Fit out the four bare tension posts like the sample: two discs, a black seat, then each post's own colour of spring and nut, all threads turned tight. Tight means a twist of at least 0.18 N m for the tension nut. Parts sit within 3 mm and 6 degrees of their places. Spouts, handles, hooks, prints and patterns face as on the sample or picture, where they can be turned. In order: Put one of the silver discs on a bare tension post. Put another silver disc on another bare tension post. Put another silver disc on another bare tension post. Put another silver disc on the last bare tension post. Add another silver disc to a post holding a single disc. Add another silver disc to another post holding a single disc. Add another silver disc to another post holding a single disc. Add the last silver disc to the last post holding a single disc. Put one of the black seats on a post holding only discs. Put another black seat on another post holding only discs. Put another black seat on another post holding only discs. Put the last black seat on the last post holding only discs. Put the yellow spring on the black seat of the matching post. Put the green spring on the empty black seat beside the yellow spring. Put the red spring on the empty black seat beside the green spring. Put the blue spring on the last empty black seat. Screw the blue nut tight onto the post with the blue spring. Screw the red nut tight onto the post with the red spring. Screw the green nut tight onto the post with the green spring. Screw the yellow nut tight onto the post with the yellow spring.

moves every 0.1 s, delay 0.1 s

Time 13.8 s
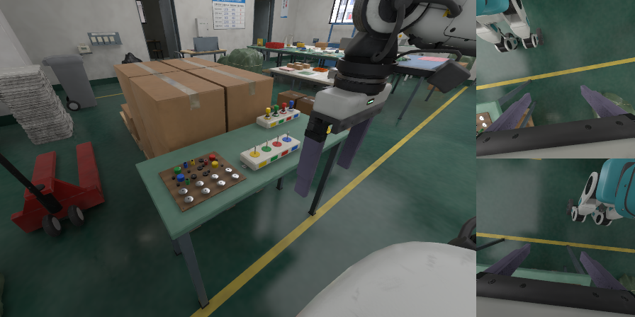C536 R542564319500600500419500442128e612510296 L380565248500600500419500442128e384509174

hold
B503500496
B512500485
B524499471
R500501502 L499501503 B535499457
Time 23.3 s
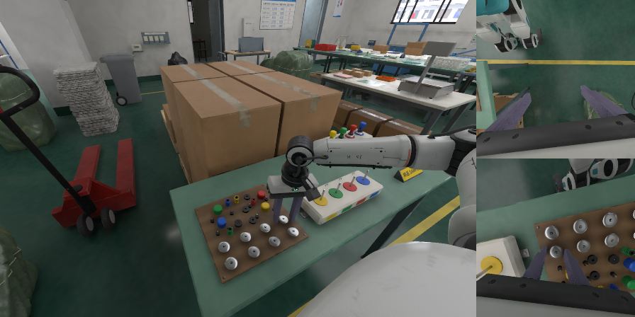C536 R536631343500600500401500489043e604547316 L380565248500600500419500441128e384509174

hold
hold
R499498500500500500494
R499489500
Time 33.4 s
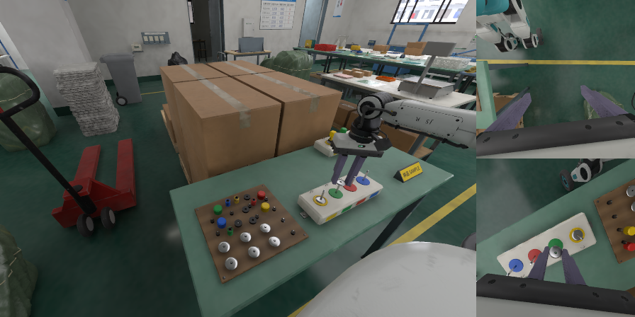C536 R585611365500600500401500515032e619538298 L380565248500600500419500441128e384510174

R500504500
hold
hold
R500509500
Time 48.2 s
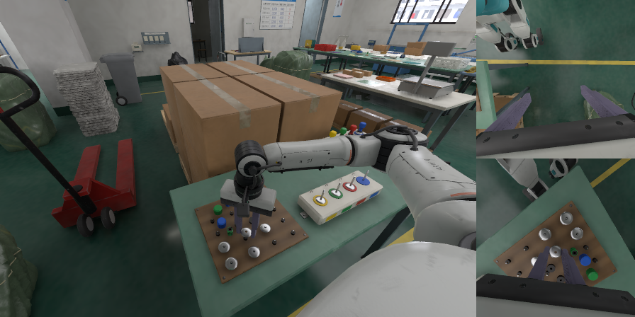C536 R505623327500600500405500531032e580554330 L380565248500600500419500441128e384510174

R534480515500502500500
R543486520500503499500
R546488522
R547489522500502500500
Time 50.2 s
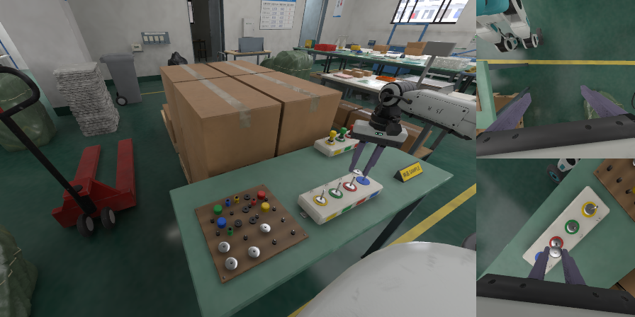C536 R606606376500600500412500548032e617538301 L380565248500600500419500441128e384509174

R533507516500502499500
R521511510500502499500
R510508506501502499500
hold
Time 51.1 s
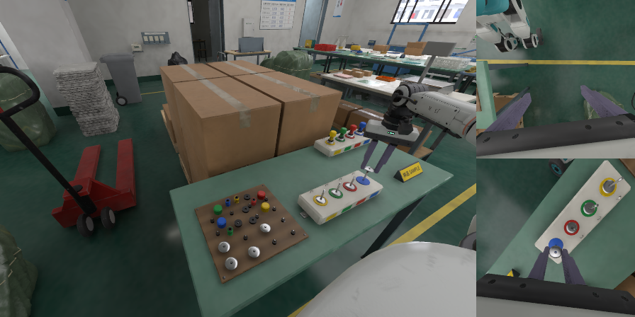C536 R619609382500600500414500551032e613540307 L380565248500600500419500441128e384509174

R499506500
R500505500
R500503500
hold
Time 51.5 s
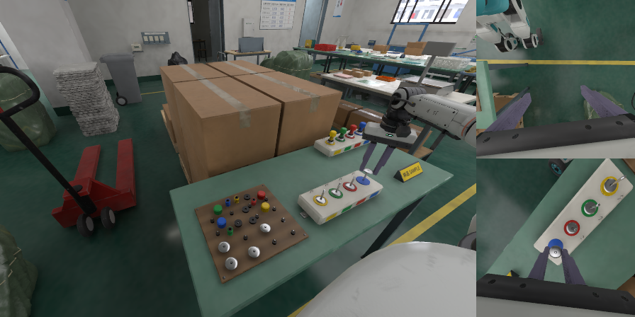C536 R618612382500600500414500551032e613541307 L380565248500600500419500441128e384509174

hold
R500509500
R500518500
R500522500
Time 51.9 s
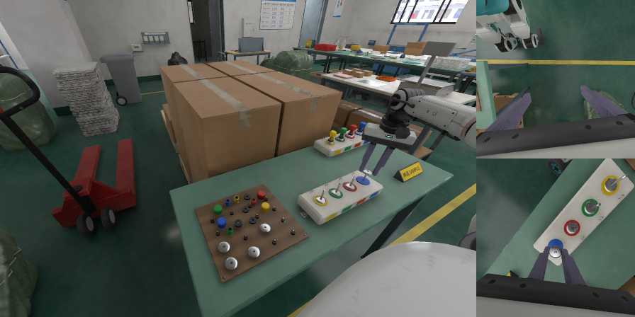C536 R618614382500600500414500551032e613541307 L380565248500600500419500441128e384509174

R501520500
R500514500
R500507500500500500510
R500503500500500500509
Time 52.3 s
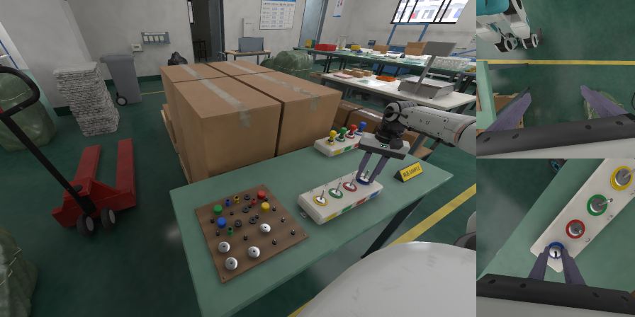C536 R618622382500600500414500551032e612542308 L380565248500600500419500442128e384509174

hold
hold
hold
hold
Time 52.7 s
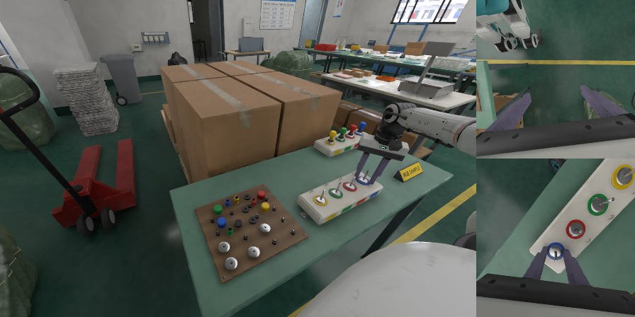C536 R618623382500600500414500551041e612542308 L380565248500600500419500441128e384509174

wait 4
R500485500
R500470500500500500503
R497462498
R492462495
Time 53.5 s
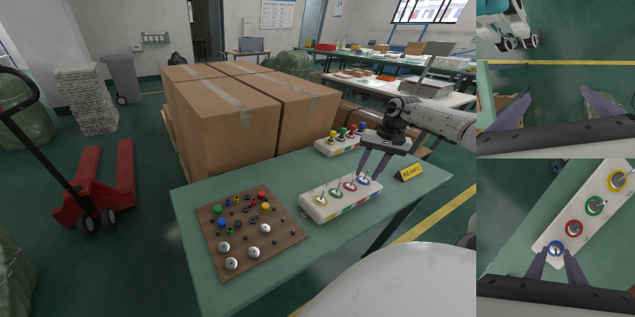C536 R618616382500600500414500551041e612541307 L380565248500600500419500441128e384509174

R478476487
R464491479e513496481
R456499474e513497481
R453501471e510497484
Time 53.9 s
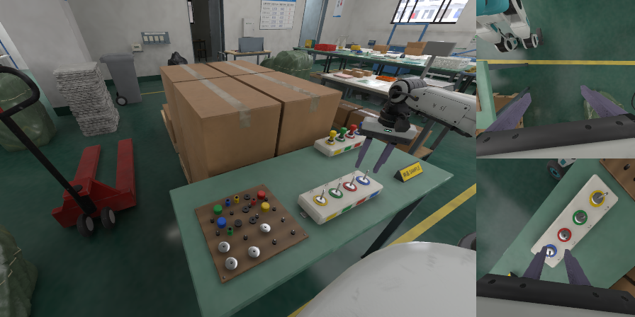C536 R609605377501600500414500551044e617538301 L380565248500600500419500441128e384509174

R452502471e507497488
R452503471
R451502471
R451502470
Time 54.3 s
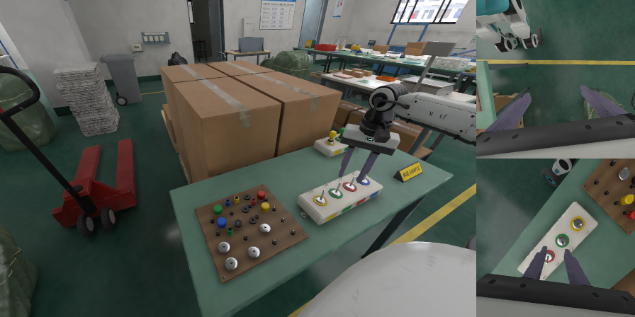C536 R589606364501600501414500551044e620537295 L380565248500600500419500441128e384510174

R451502471
R451503471
R451505471
R452508471
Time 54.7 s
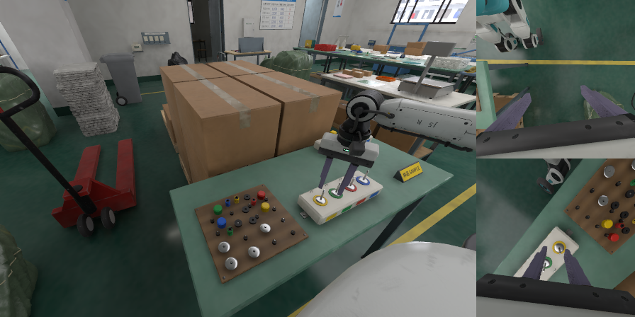C536 R568606351501600501414500551044e620537297 L380565248500600500419500441128e384510174

R452510472
R453512473
R454513473
R454513472
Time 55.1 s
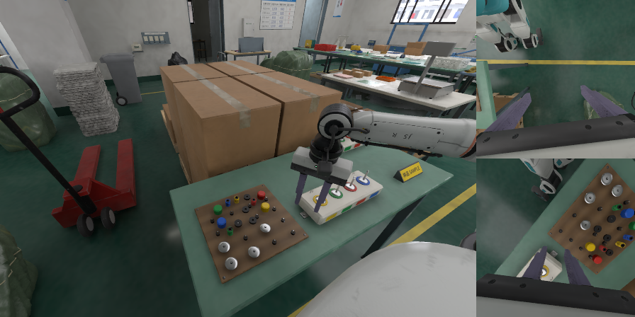C536 R547610338501600501414500551044e614540305 L380565248500600500419500441128e384509174

R454513472
R454512473e466511532
R454513473
R455512474
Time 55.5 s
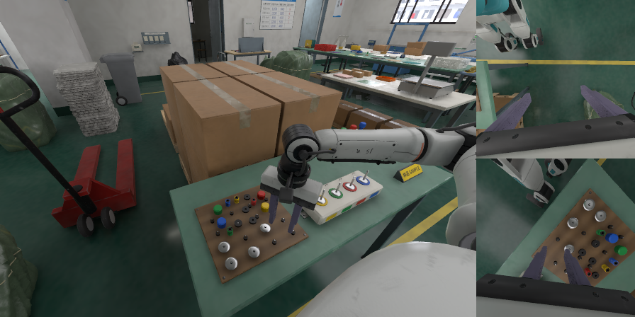C536 R526616326501600500414501551044e601546319 L380565248500600500419500441128e384509174

R465514478
R477514486
R489509493
hold
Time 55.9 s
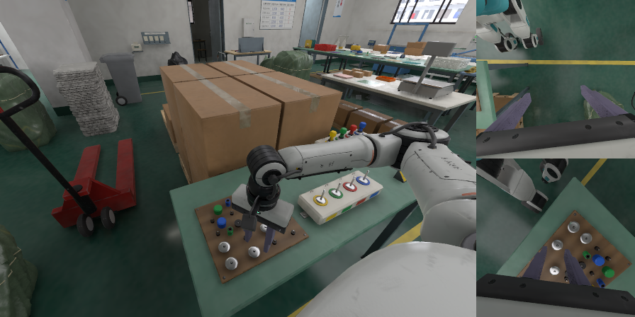C536 R511622316501600500414500551044e585552328 L380565248500600500419500442128e384509174

R499500500
hold
R500502500
R501512500
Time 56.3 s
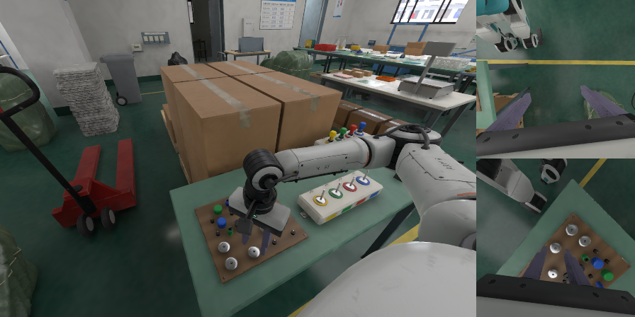C536 R510623316500600500414500551044e584552329 L380565248500600500419500442128e384509174

R501521500
R500519501
R499512501
R500505500
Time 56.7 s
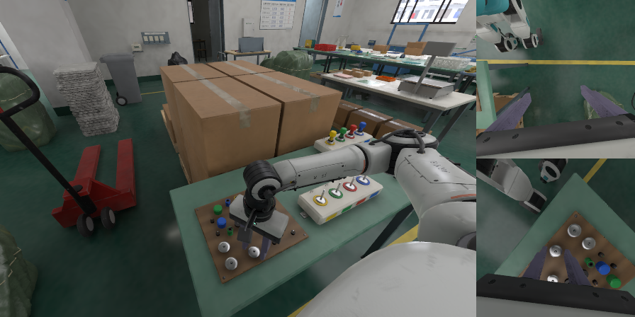C536 R510630316500600500414500551044e584555328 L380565248500600500419500441128e384510174

hold
hold
hold
R499500500500500500485
hold
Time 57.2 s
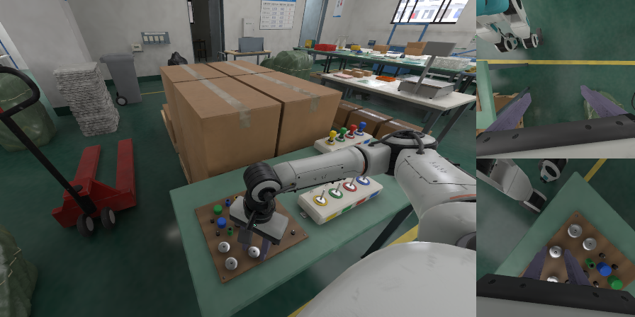C536 R510631316500600500414500551044e584555328 L380565248500600500419500441128e384510174

R500500500
hold
R500500500500500500494
hold
R500492500500500500494
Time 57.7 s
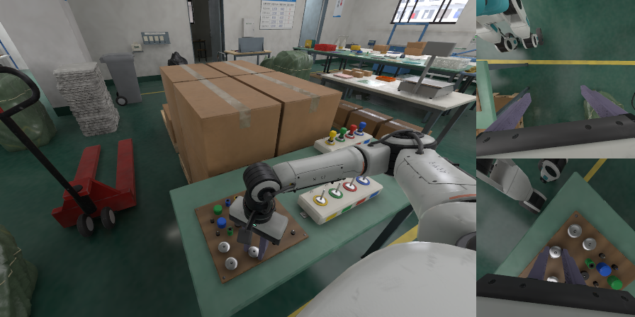C536 R510631316500600500414500551033e584555328 L380565248500600500419500441128e384510174

R500478500
R506470504
R517471511
R529478519
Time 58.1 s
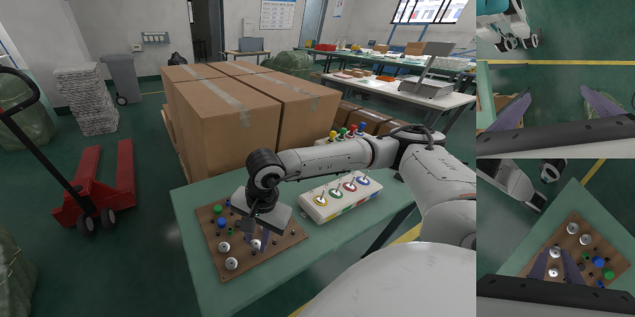C536 R512621317500600500414500551033e585552328 L380565248500600500419500441128e384509174

R539484526
R543487530
R544489531
R545489531
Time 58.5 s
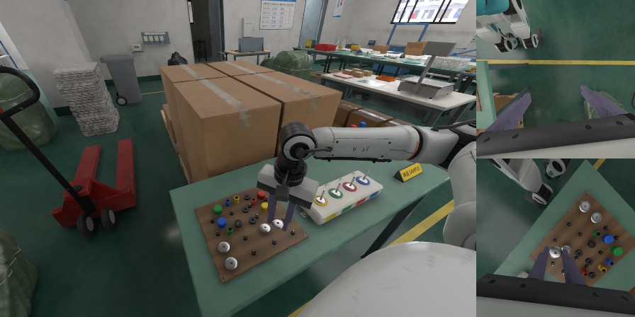C536 R529614329499600500414500551033e601545318 L380565248500600500419500442128e384510174

R545489530
R545488530
R545488530
R544490531
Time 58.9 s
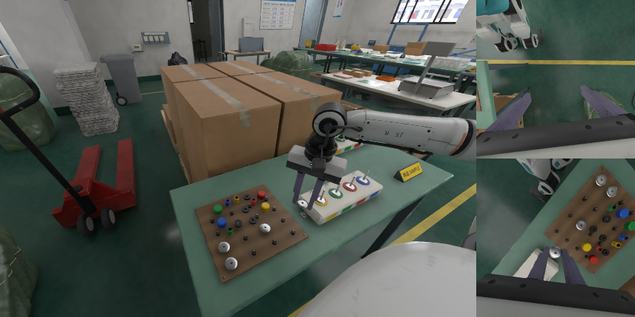C536 R549609343500600500414500551033e613540306 L380565248500600500419500441128e384510174

R544494531
R538500526
R527508518e504502496
R515510510
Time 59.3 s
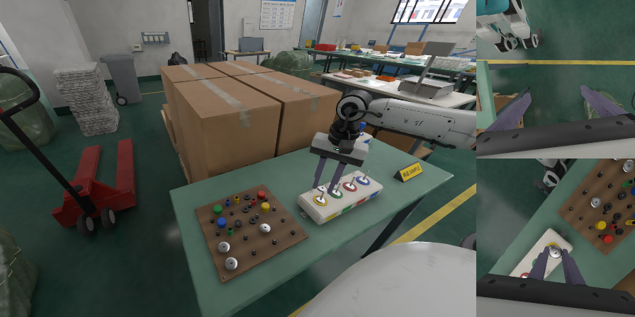C536 R566607355500600499414500551033e617538300 L380565248500600500419500441128e384510174

R505505505
R501502501
hold
hold
R500500499
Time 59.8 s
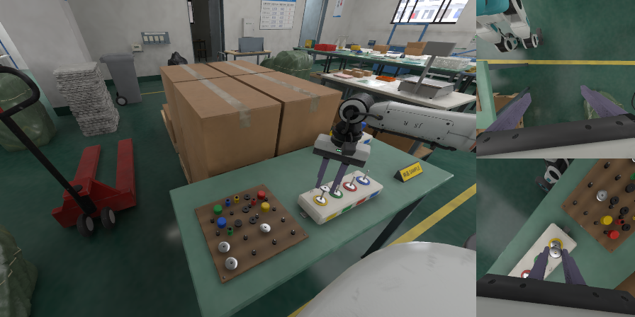C536 R569610357500600500414500551033e618538300 L380565248500600500419500441128e384509174

R500501499
R500502499
R500504499
R500504500
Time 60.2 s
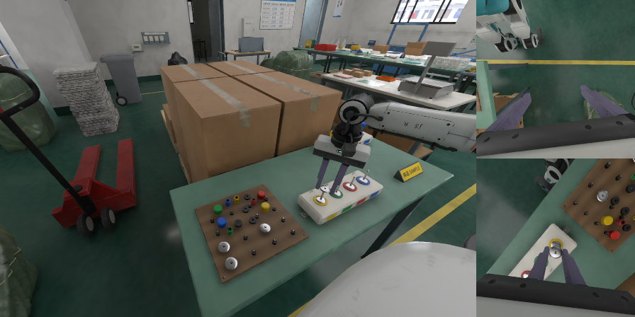C536 R569610357500600500414500551033e618538300 L380565248500600500419500441128e384509174

R500504500
R500504500
hold
hold
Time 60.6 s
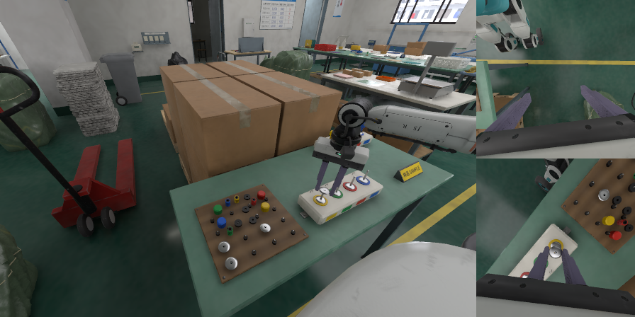C536 R569612357500600500414500551033e618538300 L380565248500600500419500442128e384509174

hold
R499508500
R499517500
R500520500
R500518500
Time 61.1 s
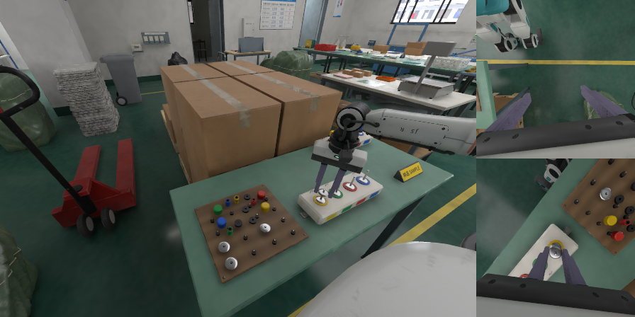C536 R569616357500600500414500551033e617538300 L380565248500600500419500442128e384509174

R500513500
R500507501500500500510
R500502501500500500508
hold
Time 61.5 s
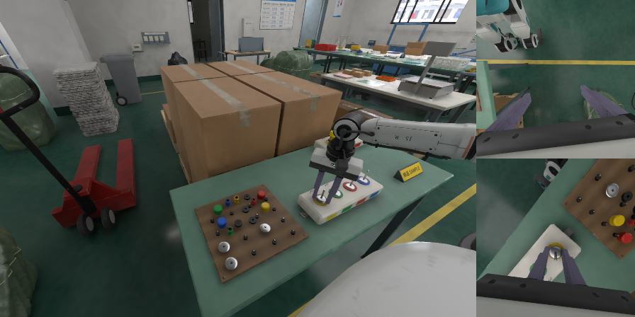C536 R569621357500600500414500551033e617539301 L380565248500600500419500441128e384509174

hold
hold
hold
R500488500
R500475499500499500500
